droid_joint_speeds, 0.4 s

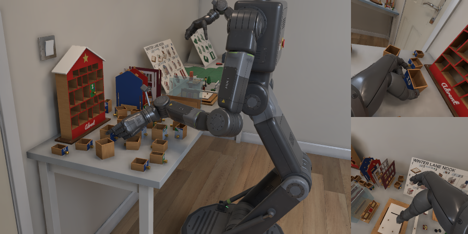R joints 3 61 34 99 90 -89 11, 381 -461 337, 0 50 -86, 100 0 0, 96, tips 15 -12 123, 21 106 124, 4 106 125, -13 107 122, -28 104 102. L joints 0 19 -24 98 -46 -69 150, 478 301 54, 85 -1 -53, -1 -100 0, 38, tips 15 -9 125, 16 -82 126, 7 -43 74, -10 -40 66, -22 -39 60. Torso joints 376. Base. Camera -179 1388 587, 32 -88 -35, -94 -35 3

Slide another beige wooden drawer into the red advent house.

[0.00, 0.00, 0.00, 0.00, 0.00, 0.00, 0.00, 0.00, 0.000, 0.000, 0.000, 0.000, 0.000, 0.000, 0.000, 0.000, 0.000, 0.000, 0.000, 0.000, 0.000, 0.000, 0.000, 0.01, -0.01, 0.02, 0.14, 0.04, -0.09, -0.13, 0.79, 0.003, -0.071, -0.012, 0.005, 0.054, -0.012, 0.000, 0.000, -0.007, 0.000, 0.000, -0.008, 0.001, -0.003, -0.007, 0.000, 0.000, 0.000, 0.000]
